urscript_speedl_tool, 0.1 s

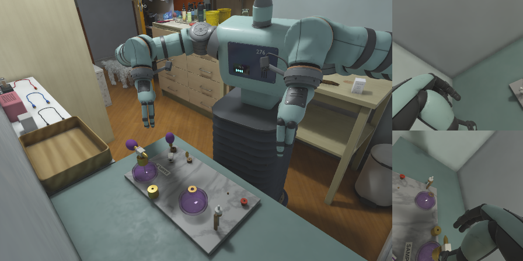R -149 369 608, 0 100 0, 7 0 -100, 45, tips 13 12 105, 18 68 105, 3 71 105. L 157 296 372, 1 100 1, 38 -1 92, 27, tips 13 -12 105, 13 -65 105, 5 -37 63. Base. Camera 591, -2 57 82, 100 4 0

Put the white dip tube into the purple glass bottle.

speedl(in_tool([0.000, 0.000, 0.000, 0.00, 0.00, 0.00]), a=5) # right
rq_move(142) # right
set_thumb([0.000, 0.000, 0.000]) # right
set_index([0.000, 0.000, 0.000]) # right
set_middle([0.000, 0.000, 0.000]) # right
speedl(in_tool([0.144, -0.038, 0.189, -0.01, 0.02, -0.54]), a=5) # left
rq_move(182) # left
set_thumb([-0.004, 0.026, 0.005]) # left
set_index([-0.004, -0.034, 0.005]) # left
set_middle([0.000, 0.000, 0.000]) # left
set_base([0.000, 0.000, 0.00])
